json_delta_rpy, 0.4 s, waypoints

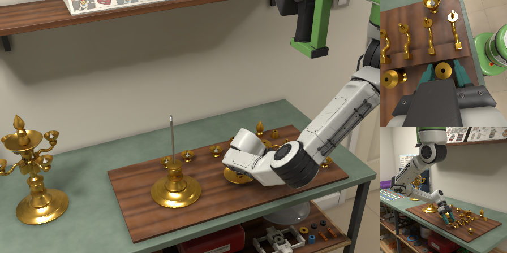R 568 146 39, 0 -62 -78, -100 0 0, 50. Base. Camera -475 847 1035, 79 -28 -54, -36 -93 -4

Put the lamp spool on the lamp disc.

{"arm": {"position": {"x": 0.1, "y": 0.1, "z": -7.8}, "rotation": {"roll": 0.3, "pitch": -0.1, "yaw": 0.2}, "grip": 0.11}}
